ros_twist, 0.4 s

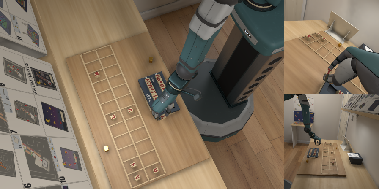R 508 208 79, -3 19 -98, 99 13 0, 8, tips 15 29 125, 15 61 125, 7 44 71. Base. Camera 753 526 1206, -17 -35 -92, -92 38 2

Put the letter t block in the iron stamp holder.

twist: {linear: {x: -0.030, y: -0.106, z: -0.015}, angular: {x: 0.07, y: -0.01, z: -0.27}}
gripper: {position: 0.000}
thumb: {thumb_x: 0.000, thumb_y: 0.000, thumb_z: 0.000}
index: {index_x: 0.000, index_y: 0.000, index_z: 0.000}
middle: {middle_x: 0.000, middle_y: 0.000, middle_z: 0.000}
cmd_vel: {linear: {x: 0.000, y: 0.000}, angular: {z: 0.000}}
